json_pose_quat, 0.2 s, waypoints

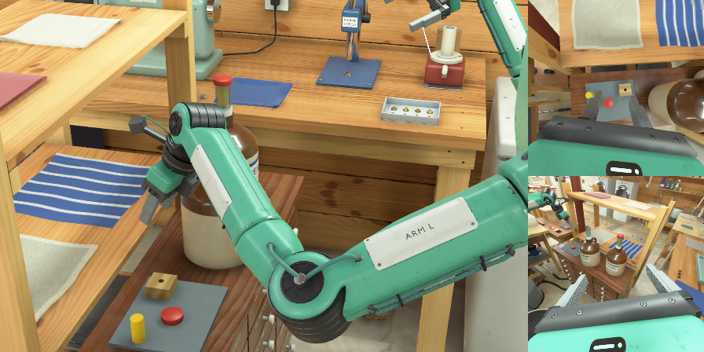R 393 -543 437, 80 48 -36, 59 -76 28, 110. L 745 114 239, 45 -10 -89, -23 -97 -1, 50. Base. Camera 268 1175 928, 22 -85 -48, -97 -25 0
{"right": {"position": [0.393, -0.543, 0.437], "rotation": [0.066, -0.752, -0.340, -0.560], "gripper": 0.110}, "left": {"position": [0.745, 0.114, 0.239], "rotation": [0.024, 0.965, -0.114, 0.236], "gripper": 0.050}, "base": [0.000, 0.000, 0.000]}

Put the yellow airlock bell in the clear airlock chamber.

{"right": {"rotation": [0.065, -0.752, -0.340, -0.561]}, "left": {"position": [0.749, 0.144, 0.191], "rotation": [0.018, 0.968, -0.090, 0.235]}}
